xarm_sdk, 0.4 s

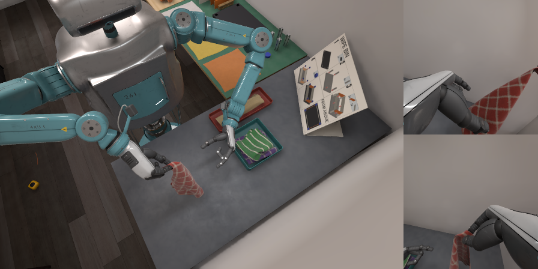R 483 -48 1181, 9 57 -82, 99 -16 0, 0, tips 15 39 124, 16 53 125, 6 45 63. L 465 111 993, 8 -99 -14, -100 -8 -1, 55, tips 15 1 125, 15 -96 125, 6 -43 74. Base. Camera 719 -42 1781, -40 19 -90, 52 86 -5
right.set_servo_cartesian([483.4, -48.2, 1180.6, -179.9, -35.4, 80.4])
right.set_gripper_position(0)
right.move_thumb(15.2, 39.5, 124.1)
right.move_index(16.4, 53.1, 125.3)
right.move_middle(6.2, 45.2, 63.0)
left.set_servo_cartesian([465.2, 111.1, 992.8, -177.1, -82.0, -88.6])
left.set_gripper_position(488)
left.move_thumb(14.9, 0.5, 124.9)
left.move_index(15.0, -95.9, 125.4)
left.move_middle(6.2, -43.4, 74.4)
base.move(0.0, 0.0, 0.0)

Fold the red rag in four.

right.set_servo_cartesian([492.0, -48.0, 1181.8, -180.3, -35.4, 70.1])
right.move_thumb(18.3, 64.4, 113.2)
right.move_index(21.3, 28.8, 113.5)
right.move_middle(6.1, 45.2, 62.9)
left.set_servo_cartesian([458.6, 97.4, 987.7, -175.9, -83.0, -83.3])
left.set_gripper_position(443)
left.move_thumb(14.9, -3.6, 124.8)
left.move_index(15.1, -90.2, 125.9)
left.move_middle(6.2, -44.4, 74.3)
base.move(-0.1, 0.0, 0.0)
